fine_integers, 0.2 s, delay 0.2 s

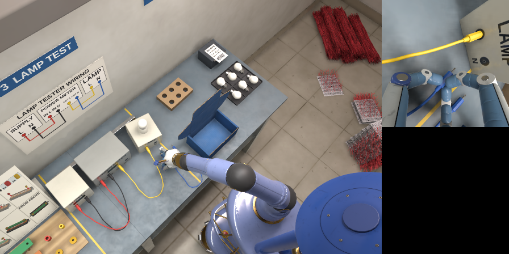R 529 285 14, 56 15 -82, 61 -74 28, 8, tips 0 -14 132, 7 5 129, -11 8 131. Base. Camera 68 539 1437, 33 -29 -90, -54 -84 7
52903,28465,1419,27103,10968,9160,815,0,-1386,13189,741,454,12889,-1092,824,13146,0,0,0

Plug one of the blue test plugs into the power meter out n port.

52840,28443,4390,27074,10977,9163,0,0,-1036,12938,890,501,13026,-898,216,12846,4,7,-1
